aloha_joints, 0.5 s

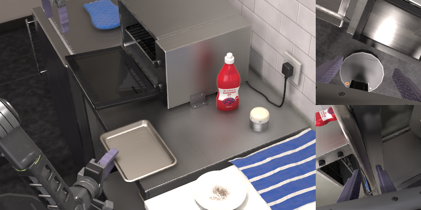R joints 91 38 16 114 61 71 -65, 374 -422 880, 83 52 -19, -25 5 -97, 34. L joints -59 26 -35 87 -4 80 27, 462 18 1123, 0 0 -100, 0 -100 0, 110. Torso joints 565. Camera -117 -1441 2030, 42 64 -65, 81 -59 -5
[-1.030, 0.448, -0.603, 1.518, -0.065, 1.404, 0.470, 1.00, 1.586, 0.658, 0.286, 1.990, 1.073, 1.236, -1.138, 0.31, 0.565]

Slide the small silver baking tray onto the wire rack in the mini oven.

[-1.031, 0.447, -0.603, 1.518, -0.066, 1.405, 0.471, 1.00, 1.684, 0.899, 0.466, 1.748, 0.861, 1.354, -1.182, 0.31, 0.565]
